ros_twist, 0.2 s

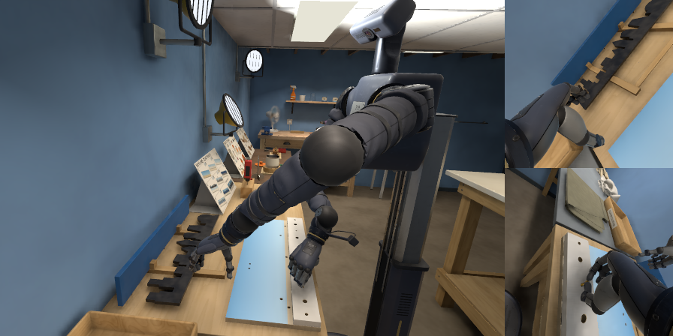R 258 173 47, 15 -5 -99, 51 86 3, 0, tips 18 34 107, 19 54 108, 6 43 69, -10 41 61, -21 40 55. L 522 239 124, 0 0 -100, -94 34 0, 84, tips 15 3 124, 21 -96 125, 4 -96 125, -13 -97 122, -28 -97 106. Base. Camera 375 884 614, 7 -96 -27, -100 -8 4

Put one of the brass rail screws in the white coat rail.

right_twist: {linear: {x: -0.002, y: -0.005, z: -0.012}, angular: {x: 0.25, y: -0.07, z: 0.00}}
right_gripper: {position: 0.000}
right_thumb: {thumb_x: 0.000, thumb_y: 0.000, thumb_z: 0.000}
right_index: {index_x: 0.000, index_y: 0.000, index_z: 0.000}
right_middle: {middle_x: 0.000, middle_y: 0.000, middle_z: 0.000}
right_ring: {ring_x: 0.000, ring_y: 0.000, ring_z: 0.000}
right_little: {little_x: 0.000, little_y: 0.000, little_z: 0.000}
left_twist: {linear: {x: 0.000, y: 0.000, z: 0.000}, angular: {x: 0.00, y: 0.00, z: 0.00}}
left_gripper: {position: 0.083}
left_thumb: {thumb_x: 0.000, thumb_y: 0.000, thumb_z: 0.000}
left_index: {index_x: 0.000, index_y: 0.000, index_z: 0.000}
left_middle: {middle_x: 0.000, middle_y: 0.000, middle_z: 0.000}
left_ring: {ring_x: 0.000, ring_y: 0.000, ring_z: 0.000}
left_little: {little_x: 0.000, little_y: 0.000, little_z: 0.000}
cmd_vel: {linear: {x: 0.000, y: 0.000}, angular: {z: 0.00}}
